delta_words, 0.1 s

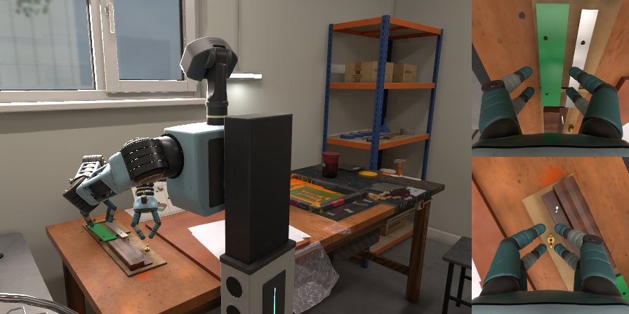R -306 505 1091, 9 89 -44, -98 0 -21, 12, tips 19 -14 131, 19 14 131, -19 14 131, -19 -14 131. L -523 509 1231, 4 100 -4, 77 0 64, 53, tips 19 35 131, 19 -34 131, -19 -34 131, -19 34 131. Base. Camera 574, 0 21 98, 100 0 0

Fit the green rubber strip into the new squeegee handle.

R down 6 tipaway 0 open 1t500500500i500500500m500500500r500500500 L right 1 down 10 tipaway 0 open 1t500500500i500500500m500500500r500500500 B500500500
